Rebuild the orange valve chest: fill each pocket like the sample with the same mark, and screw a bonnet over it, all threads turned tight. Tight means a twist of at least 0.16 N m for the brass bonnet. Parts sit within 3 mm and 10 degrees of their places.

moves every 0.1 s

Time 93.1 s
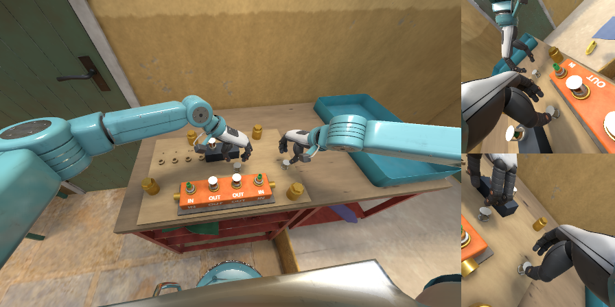C552 R553610334500600500471500596037t515521624i523573625m506573626e624546277 L506609331500600499401500487038t516479624i524427626m506427626e421552292 E492551

R512519508500510499500 L507523510501508500500
R506517505500506500500 L503518505501504500500
R502510502 L500510502
hold
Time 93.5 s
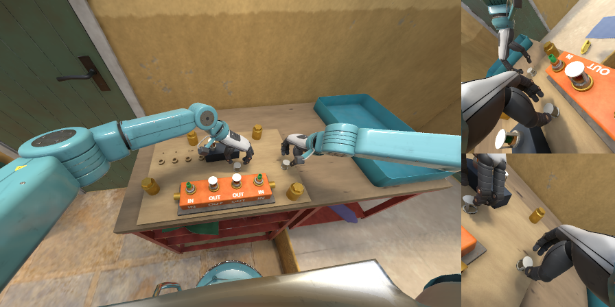C552 R555615336500600500478500598038t515521624i523573625m506573626e623548277 L507615333500600500400500492038t516479624i524427626m506427626e427557292 E492551

R500500500
L500500500
hold
R500504500 L500504500
R500512500 L500512499e501503499
R500517500 L500517499
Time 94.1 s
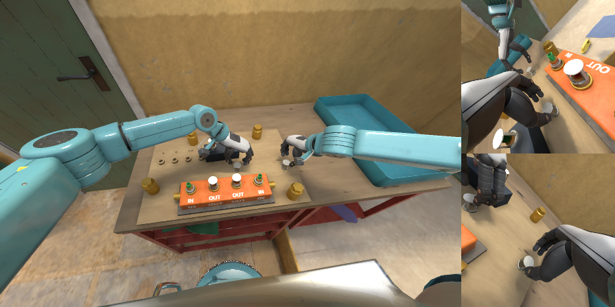C552 R555617336500600500478500598038t515521624i523573625m506573626e623549278 L507618333500600500400500492038t516479624i524427626m506427626e427558292 E492551

R500518500 L500517499
R500514500e497501504 L500514499
R500509500e498500503 L500509500
R500504500 L500504501
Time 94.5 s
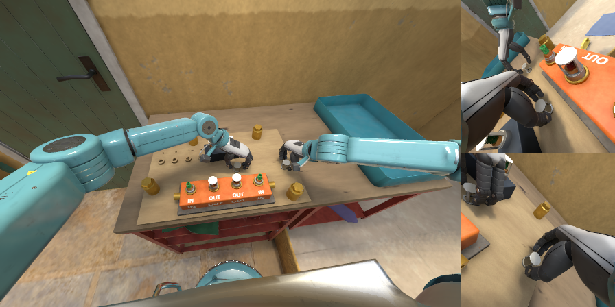C552 R556623336500600500478500598038t515521624i523573625m506573626e622551279 L507623333500600500400500492038t516479624i524427626m506427626e428561291 E492551

hold
R500500500
Rt500502500i500498500m500497499 Lt500497500i500504500m500504500
Rt500505500i500495500m500494499 Lt500495500i500506500m500506500
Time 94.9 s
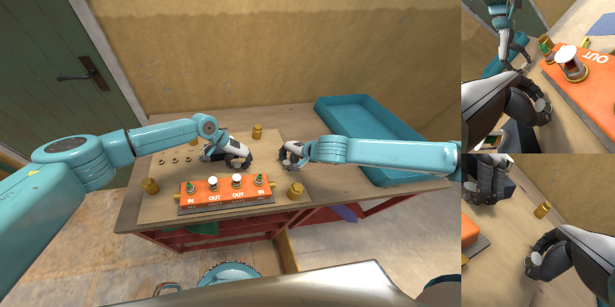C552 R556624336500600500478500598036t515521624i523572625m506571625e622551279 L507624333500600500400500492034t516478624i524429626m506429626e428561291 E492551

Rm500495500 Lt500495500i500506500m500506500
Rt500504500i500495500m500496500 Lt499495500i500506500m500506500
Rt500503500i500495500m500496500 Lt499496500i500506500m500506500
Rt500503500i500495500m500495500 Lt500496500i500506500m500506500
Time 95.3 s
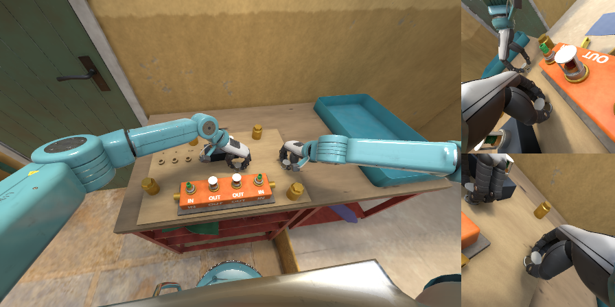C552 R555624336500600500478500598024t515526624i523565625m506565625e622551279 L507624333500600500400500492021t515473625i524436626m506437626e428561291 E492551

Rt500503500i500495500m500496500 Lt500495500i499506500m500506499
Rt500503500i500495500m500496500 Lt500499499i499502499m500502499
Rt500499500i500495500m500498500 Lt501494498i499503498m500502498
Rt500503499i500499499 Lt501492498m500502499
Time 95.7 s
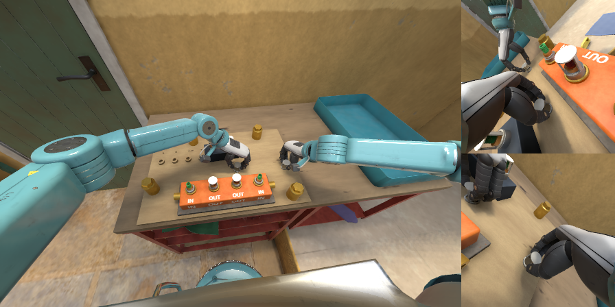C552 R555624336500600500478500598021t515526624i524561626m506562625e622551279 L507624333500600500400500492019t515472624i524438625m507439625e428561291 E492551

Rt500507498i500499499m500498499 Li500503499
hold
R500499500t501507499i500497500m500497499 L500499500m500503499
R500493500i499497499 L500494500i499504499
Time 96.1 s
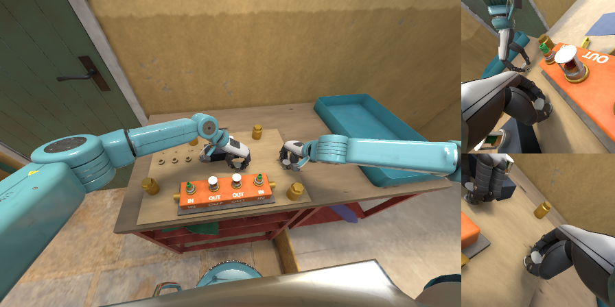C552 R555623336500600500478500598019t515528624i524562626m506562625e622551279 L507623333500600500400500492019t515472624i524437625m507439626e428561291 E492551

R499485500 L500487499
R497473498500497500500 L497476498500499500500
R493465494500494500500 L493467496500497500500
R487462489500489500500 L486462490500492500500e473474499
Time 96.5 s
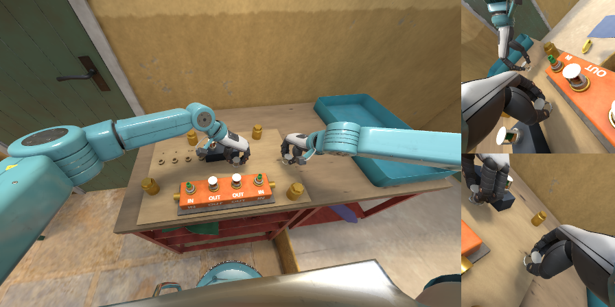C552 R553611335500600500472500596019t516528624i523562625m506562625e623547277 L505612332500600500401500489019t515472624i524437625m507439626e424556291 E492551

R481464485500485500500 L479462485500488500500e464470495
R478471483500482500500 L474467481500486500500
R477478483499481500500 L471473479499485500500
R477484483499482500500 L470479478499484500500
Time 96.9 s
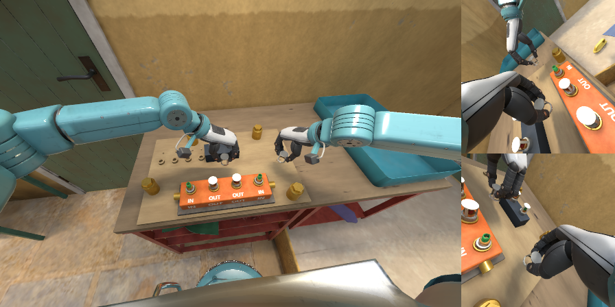C552 R544600328500600500448500586019t516528624i523562625m506562625e624543277 L494599324500600500405500468019t515472624i524437625m507439626e408545288 E492551

R477488483500482500500 L470485478499483500500
R477492482500482500500 L470489478499483500500
R477494483500481500500 L470492478499483500500
R477496483500481500500 L470496479500484500500
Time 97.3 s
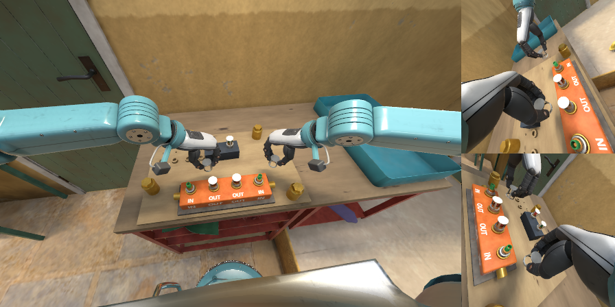C552 R534597320501600501427500569019t516528624i523562625m506562625e622542280 L481595314500600500416500446018t515472624i524437625m507439626e394541279 E492551

R478499483500482500500e492496511 L470499479500484500500e473497476
R479500484499484501500 L472501480499485500500
R482500486499486500500 L476503482499487500500
R487502490500489500500 L483506487499490500500
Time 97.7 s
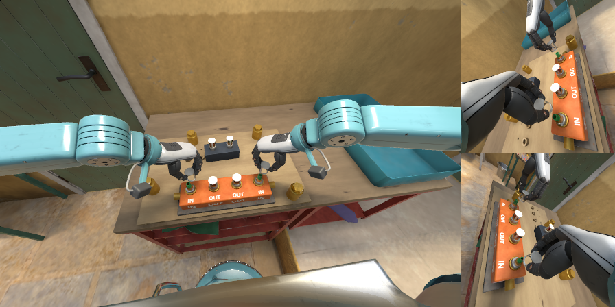C552 R526596314500600500414500550019t516528624i523562625m506562625e618541285 L470595306500600500429500430018t515472624i524437625m507439626e384540269 E492551

R491503494500493500500 L489508492500494500500
R496503497 L495506497500497501500
hold
hold
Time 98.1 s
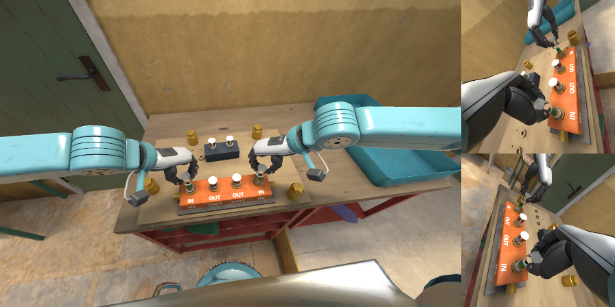C552 R525597313500600500412500547019t516528624i523562625m506562625e617542287 L468597305500600500432500427018t515472624i524437625m507439626e382542266 E492551

hold
hold
R500505500501499499500 L499505499
R500511499502499497500 L499511498
R500514499 L499515498
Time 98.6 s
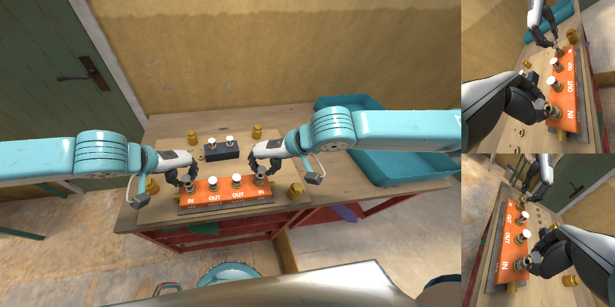C552 R525600312503600502411502546019t516528624i523562625m506562625e616542287 L468600304500600500432500427018t515472624i524437625m507439626e382543266 E492551

R500514500 L500514499
R500512500 L500512500
R500509500 L500509500
R500507500 L500508500
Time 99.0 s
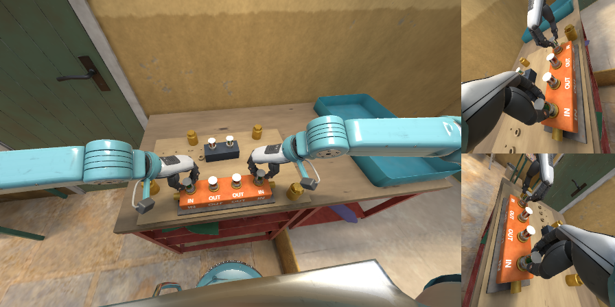C552 R525605312503600502411502546019t516528624i523562625m506562625e616545287 L468605304500600500432500427018t515472624i524437625m507439626e382546266 E492551

R500506500 L500506500
R500505500 L500505500
R500504500t500505499i500498500 L500504500t500495499i500503500m499503499
R500503500t500502500i500499500m500499500 Lt500498500i500501500m500501500
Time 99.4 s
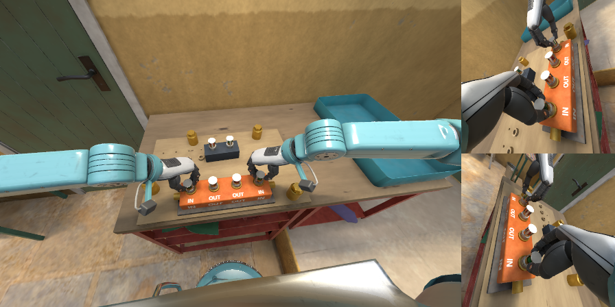C552 R525607312503600502411502546020t516528624i523562625m506562625e615546287 L468607304500600500432500427019t515472624i524437626m507439626e382548266 E492551

Rt500499500i500501500m500501500 Lt500501500i500499500m500499500
Rt500499500m500502500 L500500500t500501500m500498500
Rt500498500i500502500m500502500 Lt500502500i500498500m500498500
Rt500498500i500503500m500503500 Lt500502500i500497500m500497500
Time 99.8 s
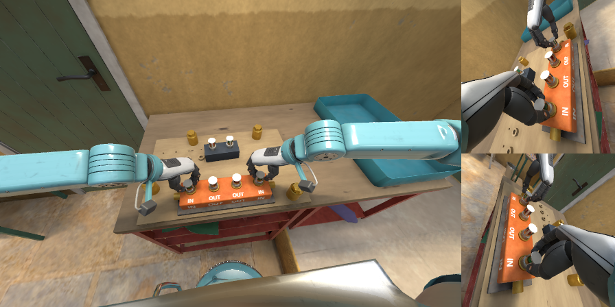C552 R525607312503600502411502546023t515526624i523564625m507564626e615546288 L468607304500600500432500427023t515474625i524435626m507437626e382548266 E492551

Rt500495500i500507500m500507500 Lt500505500i500494500m500493500
Rt500494500i500508500m500508500 Lt500506500i500492500m500491500
Rt500496500 Lt500504500i500494500
hold
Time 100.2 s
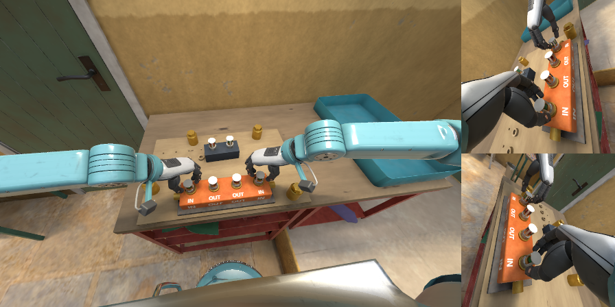C552 R525607312503600502411502546037t515521624i523572625m507573626e615546288 L468607304500600500432500427037t515479625i524427626m507427626e382548266 E492551

hold
Lm500500499
R500499500i500501500 L500499500
R500495500 L500494500
R501490500 L498488500
R505483499500498500500 L491484501500496500500
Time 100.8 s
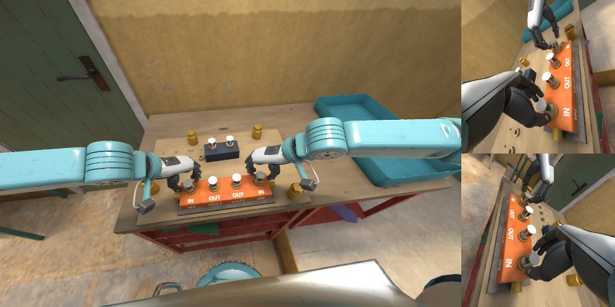C552 R525605312503600502411502546038t515520624i523573625m507573626e616545287 L468605304500600500432500427037t515479625i524427626m507428625e381547265 E492551

R512479497500496500500 L481484503500492500500e491487488
R523483496500493500500 L471489505500487500500
R533491494499489501500 L465496506500484500500
R537499493498487501500 L462502507500483500500
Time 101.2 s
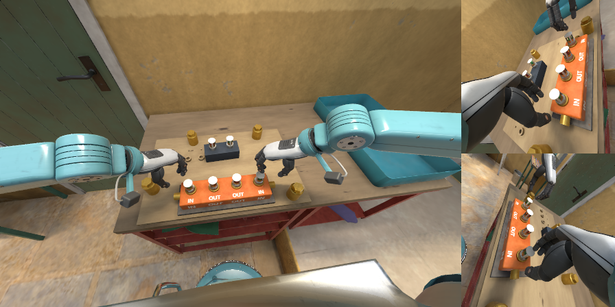C552 R534598311502600502407501537038t515520624i523573625m507573626e623541279 L457600306500600500445500416037t515479625i524427626m507428625e376543258 E492551

R538505493499487501500t500498500i500502500m500503500 L461505507500483500500t500502500i500498500m500497500
R537511493499487501500t500492500i500508500m500508500 L461507507500483500500t500508500i500492500m500492500
R535514493499488501500m500508500 L462509507500483500500i500492500m500492500
R530518495499489500500 L464513507500485500500
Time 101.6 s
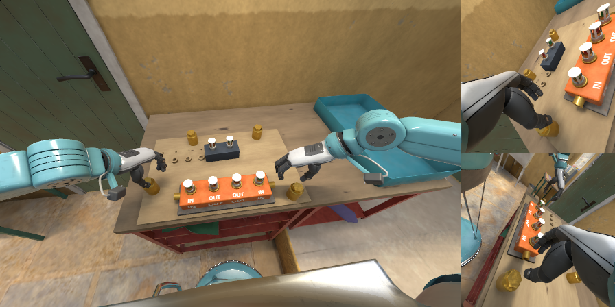C552 R549602308500600500402500519050t515515624i523579625m507579626e631541265 L440603309500600500468500405049t515485625i524421626m507421625e371544247 E492551

R524521496500491500500 L469517506500487500500
R514520498500495500500 L478518504500490501500
R507515499500498499500 L488516502500494501500
R502508500500499499500 L495509501
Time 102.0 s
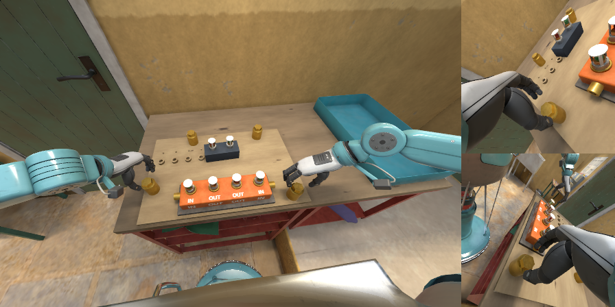C552 R556610307500600500401500511054t515513624i523581625m507581626e632542261 L431610311500600500482500402053t514487625i524419626m507419625e369546242 E492551

hold
L500500500
R500500500
hold
R500504499 L501505500e500498502
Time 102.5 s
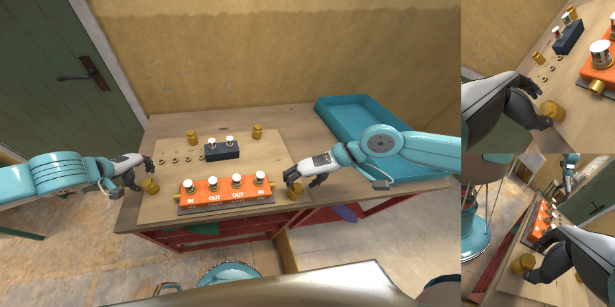C552 R556611307500600500401500511054t515513624i523581625m507581626e632542262 L430611311500600500482500402053t514487625i524419626m507419625e369546242 E492551

R499512499 L501512500
R499517500 L501517500
R500518500 L500518500
R501514500 L500514500
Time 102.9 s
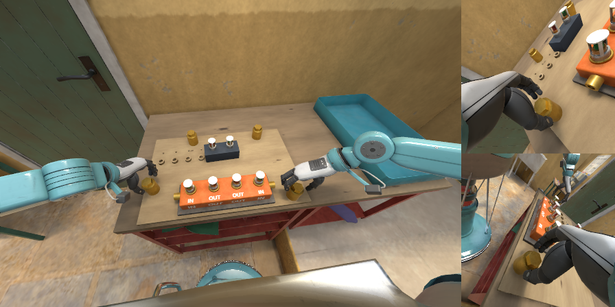C552 R556617306500600500401500511054t515513624i523581625m507581626e631544263 L430617311500600500482500402053t514487625i524419626m507419625e370548244 E492551

R500509499 L500509500
R500504500 L500504500
hold
hold
Rt500504500i500497500m500497500 Lt501496500i500503500m500503500
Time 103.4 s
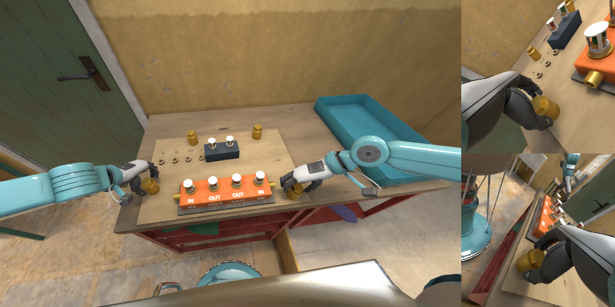C552 R556619306500600500401500511054t515513624i523581625m507581626e631544264 L430619311500600500482500402053t515487625i524419626m507419625e370549244 E492551

Rt500507500i500495500m500494500 Lt501493500i500505500m500505500
Li500505500
Rt500505500i500495500m500494500 Lt500495500i500506500m500505500
Rt500499500i500495500m500494500 L500500500t500501500i500506500m500505500
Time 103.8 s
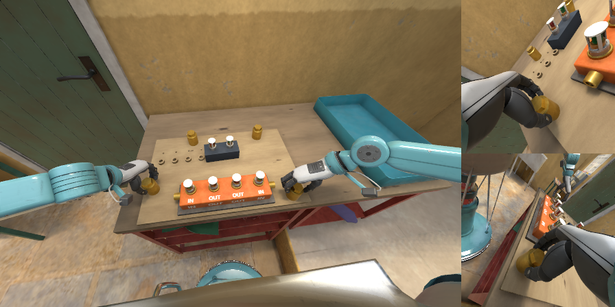C552 R556619306500600500401500511042t515519625i523575625m507575626e631545264 L430619311500600500482500402041t515482625i524426626m507425625e370549244 E492551

Ri500495500m500494500 Li500506500m500505500
Rt500503500i500499500m500498499 Lt500498500i500501500m499500500
Rt501513498i500498499m500497498 Lt500490498i499503499m499502499
Rt501520496i500495498m500494497 Lt501482497i499505499m500504499
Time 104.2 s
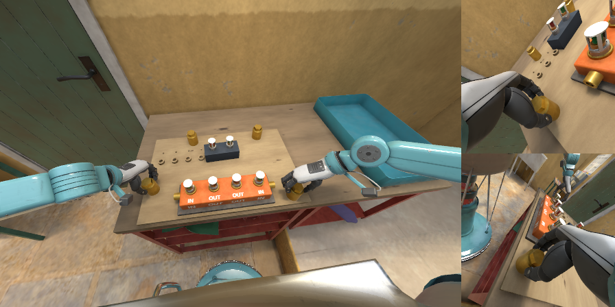C552 R556619306500600500401500511039t515519624i524573625m507573625e631544264 L430619311500600500482500402039t515481624i524428626m506426625e370549244 E492551

Rt501520495i499493498m499492497 Lt501480496i499508498m500508498
R499499500t501519496i499491499m499490497 Li499509498
R499493500 L500498500t501481496i499510498m500510497
R499485500 L500495500
